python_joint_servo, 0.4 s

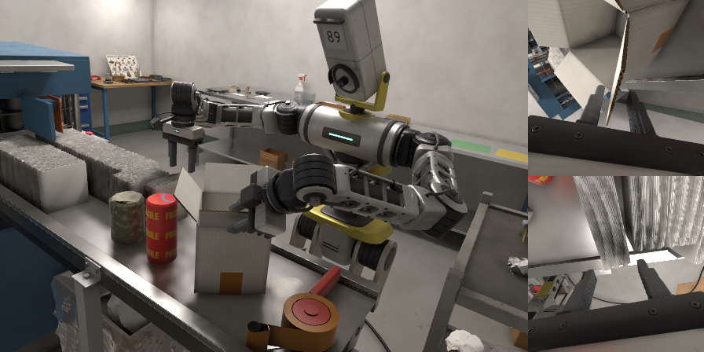R joints 67 69 -47 111 -91 113 29, 387 -347 163, 0 0 -100, 16 -99 0, 60. L joints 82 24 -61 60 113 -81 -1, 568 43 210, -3 -76 -65, 57 52 -64, 33. Torso joints 473. Base. Camera 1035 468 541, -74 -58 -36, -64 76 10
right.servo_j([1.163, 1.205, -0.817, 1.931, -1.580, 1.970, 0.505])
right.gripper.move(0.060)
left.servo_j([1.425, 0.424, -1.072, 1.054, 1.971, -1.414, -0.019])
left.gripper.move(0.033)
torso.move(0.473)
base.move(0.000, 0.000, 0.000)

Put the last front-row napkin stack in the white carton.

right.servo_j([1.163, 1.207, -0.816, 1.933, -1.579, 1.969, 0.505])
left.servo_j([1.428, 0.426, -1.071, 1.060, 1.968, -1.410, -0.020])
